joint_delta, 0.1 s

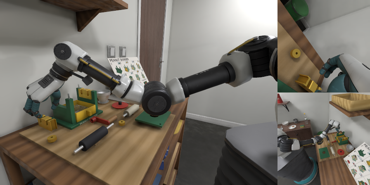R joints 66 15 63 19 -85 -63, 710 -370 95, 26 -42 -87, 69 71 -14, 36, tips 15 21 124, 24 72 125, 6 73 126, -10 40 66, -21 40 59. Torso joints 253. Base. Camera 488 129 303, -23 -93 -29, -97 23 2

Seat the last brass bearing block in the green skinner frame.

R499502489502511496499t499500500i500500500m500501499r500500500l500500500
